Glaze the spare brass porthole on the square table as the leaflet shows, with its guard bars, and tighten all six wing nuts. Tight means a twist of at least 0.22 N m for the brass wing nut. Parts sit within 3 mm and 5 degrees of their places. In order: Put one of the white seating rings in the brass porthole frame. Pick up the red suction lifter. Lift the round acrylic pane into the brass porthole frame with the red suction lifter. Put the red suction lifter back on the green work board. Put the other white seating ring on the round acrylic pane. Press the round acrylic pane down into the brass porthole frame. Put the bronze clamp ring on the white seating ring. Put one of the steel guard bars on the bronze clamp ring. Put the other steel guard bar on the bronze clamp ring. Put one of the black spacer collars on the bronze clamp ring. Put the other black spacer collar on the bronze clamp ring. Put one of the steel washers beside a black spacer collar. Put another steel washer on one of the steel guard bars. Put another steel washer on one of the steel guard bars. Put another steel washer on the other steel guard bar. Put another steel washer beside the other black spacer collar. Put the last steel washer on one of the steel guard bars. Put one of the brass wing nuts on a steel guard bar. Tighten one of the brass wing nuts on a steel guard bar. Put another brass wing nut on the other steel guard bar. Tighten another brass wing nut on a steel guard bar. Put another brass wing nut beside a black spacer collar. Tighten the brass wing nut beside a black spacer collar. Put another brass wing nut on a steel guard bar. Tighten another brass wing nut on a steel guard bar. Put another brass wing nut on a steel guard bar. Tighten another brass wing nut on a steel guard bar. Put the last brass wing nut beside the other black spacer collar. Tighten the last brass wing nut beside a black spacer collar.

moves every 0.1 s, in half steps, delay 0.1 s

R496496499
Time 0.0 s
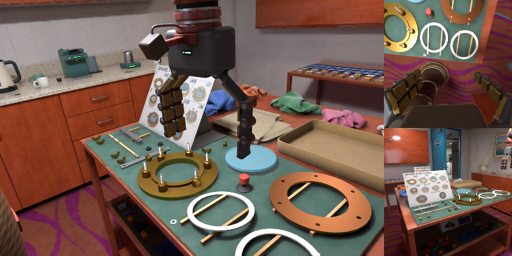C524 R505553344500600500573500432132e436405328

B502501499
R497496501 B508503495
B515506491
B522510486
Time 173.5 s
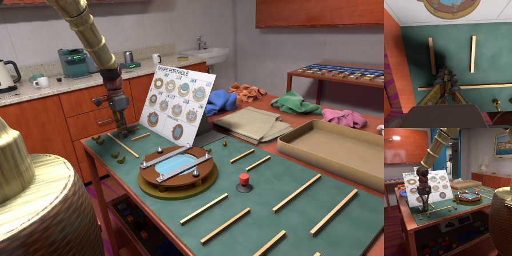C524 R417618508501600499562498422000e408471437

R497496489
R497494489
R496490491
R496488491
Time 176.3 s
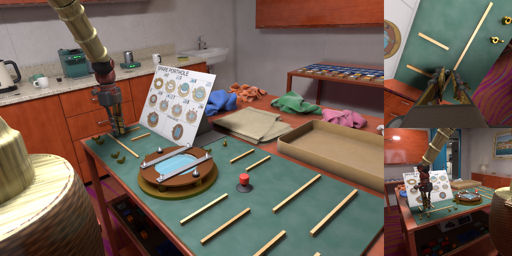C524 R412611503501600499447499415018e405464432

R493498492502562501500
R495498493502542501500
R497498496502522501500
R499496497
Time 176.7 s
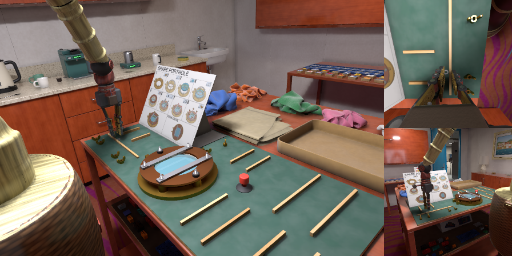C524 R411611502500600500422500438018e405463431

hold
hold
R501492498500494500500
R503486499500488500482
R505484503500474500500
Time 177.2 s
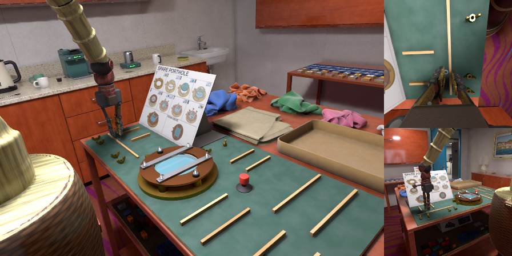C524 R411610502499600500423500436018e405463431

R506484505500458500500
R512488508500438500500
R515492510498422499500
R515498510498412499500
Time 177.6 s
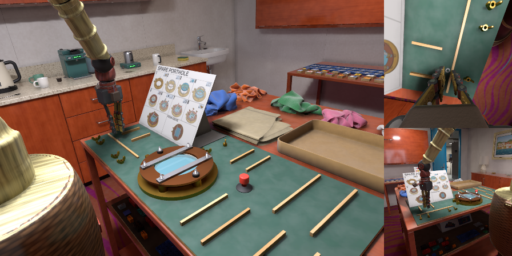C524 R413608504499600500452499412013e406463431

R516502513500408500500
R515506510500406500500
R514510507500408500500
R511510505500420500500
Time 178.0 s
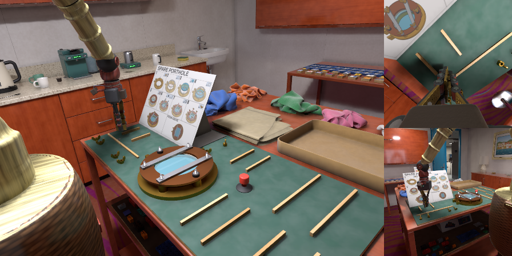C524 R416609506500600499511499401000e407465433

R506506505501434498500
R504506502501452498500
R501504498500468500500
R501500498500484500500
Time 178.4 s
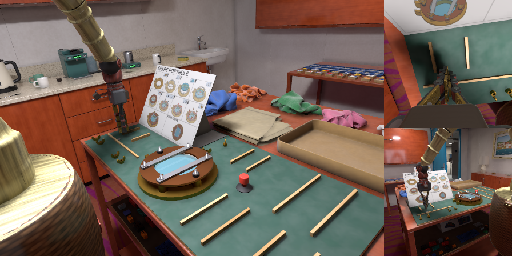C524 R418612508501600499559499420000e408468435

hold
hold
hold
R502502496
R502508496
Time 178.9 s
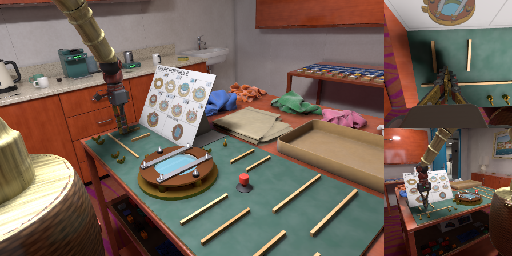C524 R418612508501600499563499422000e408468435

R501516498
R502520501
R501520498498502499500
R499514497
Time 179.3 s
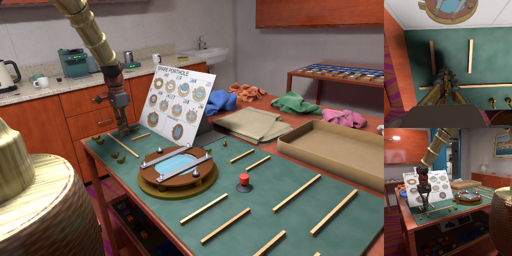C524 R419617508501600498563498422000e408471437

R497504496
R496500491
R492500489
R490500488
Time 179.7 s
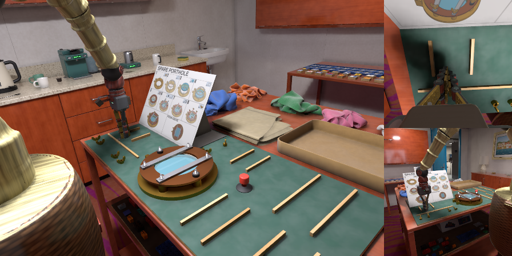C524 R418618508501600498562498422000e408471438

R491500491
R493500492
hold
R496500494500500500500
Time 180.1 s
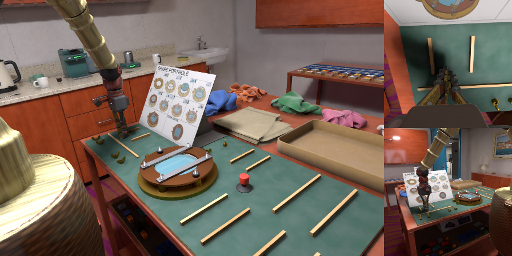C524 R417618507502600498562498422000e407471437

hold
hold
R495496493
R495494493
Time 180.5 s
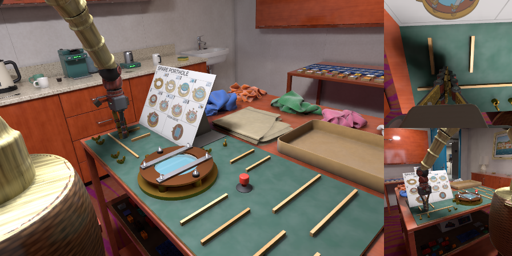C524 R417618507502600499562498422000e407471437

R495490493
R494488490
R494488490
R494492490
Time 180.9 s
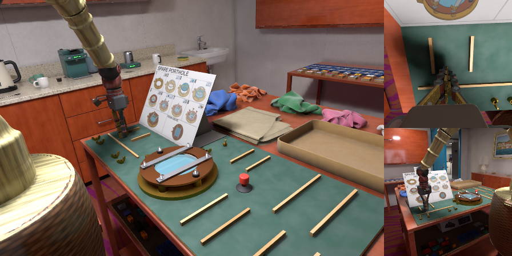C524 R417617507502600499562498422000e407469436

R492494489500500500500
R490496488504500497500
R490500488507500490500
R491506486510500485500
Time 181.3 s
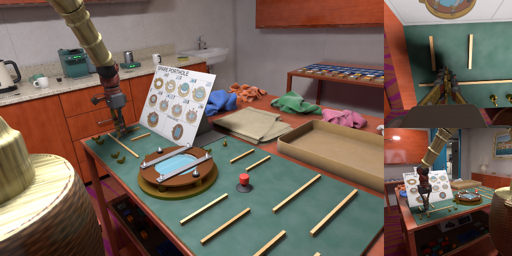C524 R416615506504600501562499422000e405467434

R489508486510500485500
R488508487511500488500
R491498495509500491500
R496496495502500496500
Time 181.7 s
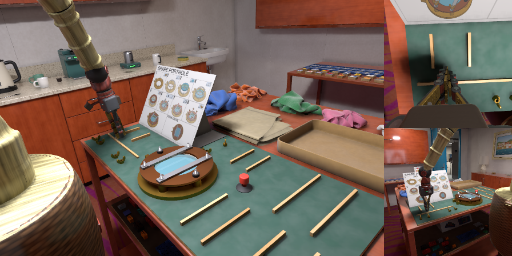C524 R414616505514599509562498422000e401466431

R501496498496500503500
R505494503494500508500
R509484505491500513500
R510474503489502517518
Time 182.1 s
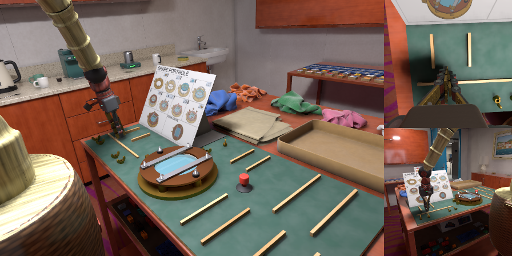C524 R415616505512599506562497422000e403466433

R504474500492510512500
R499482497497524505500
R494488495499546502500
R493488492501568503500
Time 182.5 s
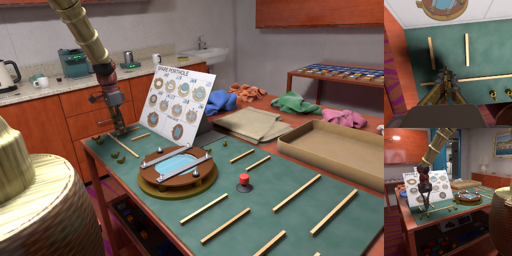C524 R415612506505600501551498414000e405465433

R491488491501584503500
R492490489501594503500
R490494488501598503500
R488496487503598504500
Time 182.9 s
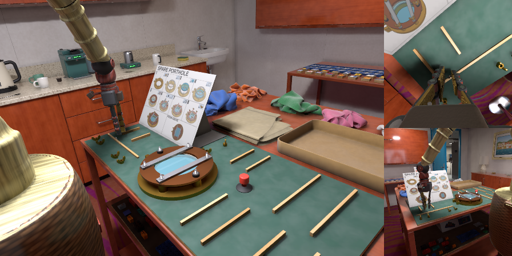C524 R413611504503600498489499401018e405464432

R488496487503592504500
R490496488503584504500
R494498490502562501500
R496498494502540501500
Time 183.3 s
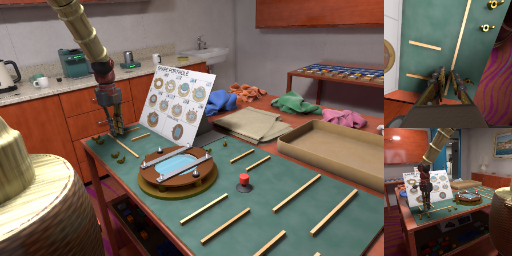C524 R411611502500600499435499424018e405464431

R497496496502520501500
hold
hold
R499496497500500500500
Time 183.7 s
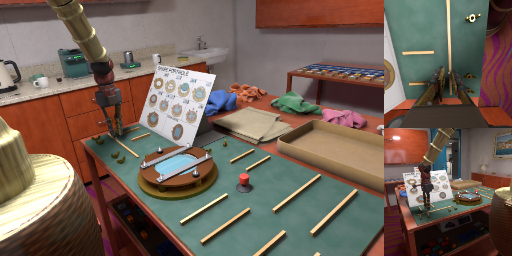C524 R411611502499600500422499438018e405463431

hold
R501498498
R501502498
R499508497
R499514497501500498500
R498518499
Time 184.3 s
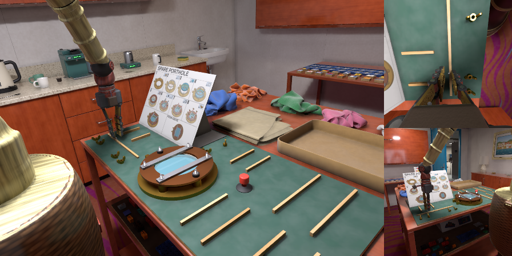C524 R411613502500600500422500438018e405465432

R499514497
R499508497
hold
hold
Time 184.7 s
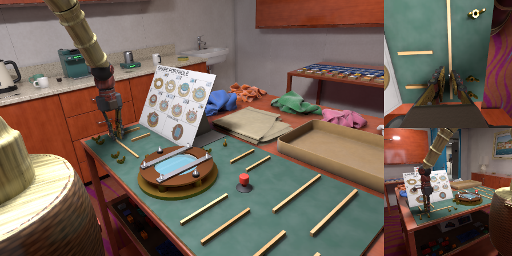C524 R411616502500600500422500438018e405466433

R501498498500500500482
hold
hold
hold
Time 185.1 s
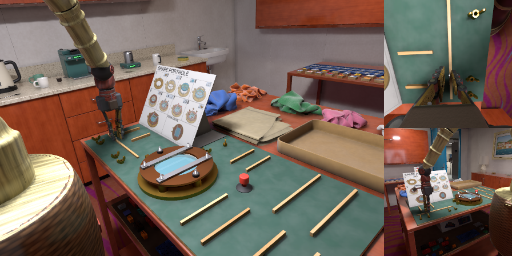C524 R411616502500600500422500437018e405467433

hold
hold
hold
hold
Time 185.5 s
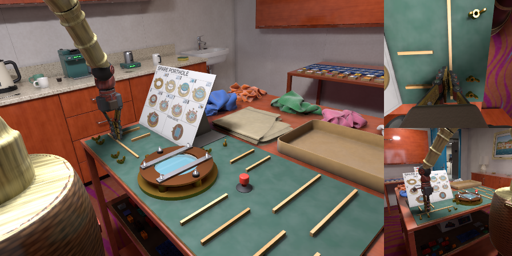C524 R411616502500600500422500438001e405467433

hold
hold
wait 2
R500492496
R500488496500498500500
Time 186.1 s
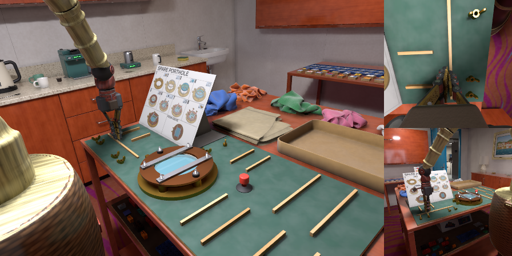C524 R411616502500600500422500438001e405466433

R499484497499490502500
R498482499496480503500
R498484499493462505500
R496490498491446509500
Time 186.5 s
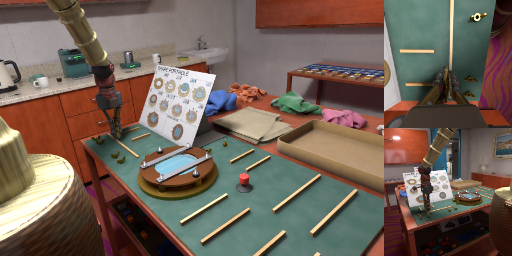C524 R411613502499600498429498429001e405466433

R496494500488434510500
R496496500486430506500
R497496501485428503500
R496498498483426503500
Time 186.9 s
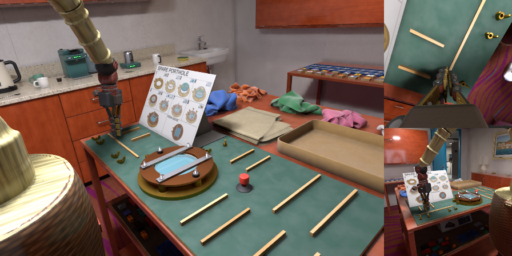C524 R410613502497599487472487405001e405470438

R498496499484426501500
R499496497485428499500
R498496499484428496500
R498496499485432494500
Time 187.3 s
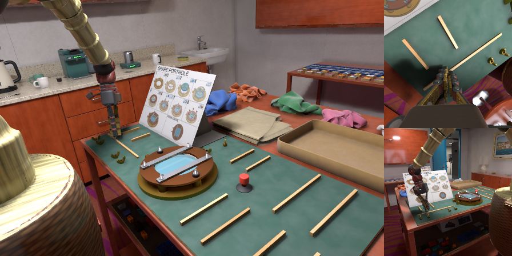C524 R410612503507597476526475407001e401474442

R497500501489444495500
R498500499494458495500
R499504497496476495500
R499502497499490497500
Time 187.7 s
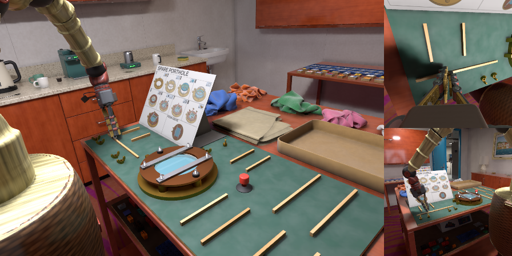C524 R409613503520594473557466425001e396477444

R501502498
hold
R499498497
hold
